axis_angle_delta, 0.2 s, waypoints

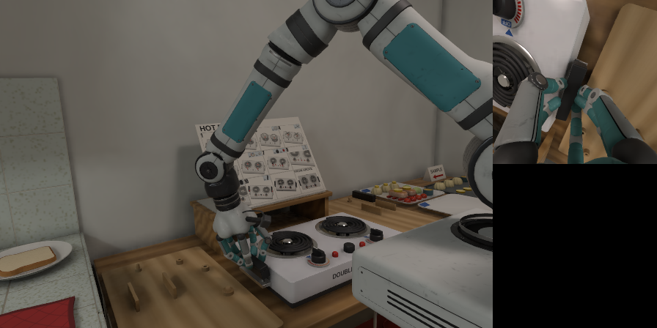R 494 209 80, -1 -27 -96, 56 79 -23, 17, tips 0 -32 146, 13 -1 150, 4 5 145, -4 11 149, -29 -11 146. Base. Camera -159 554 446, 87 -47 -18, -48 -87 -5

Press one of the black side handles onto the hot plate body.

position: 0.0 0.1 -0.2; rotation: -0.94 -0.30 -0.16 0.1; gripper: 0.2; thumb: 0.1 1.5 -0.6; index: -2.3 0.0 -1.2; middle: -1.0 -1.4 -1.2; ring: 1.1 -2.1 -1.5; little: 1.7 1.2 -0.8
base: 0.0 0.0 0.0
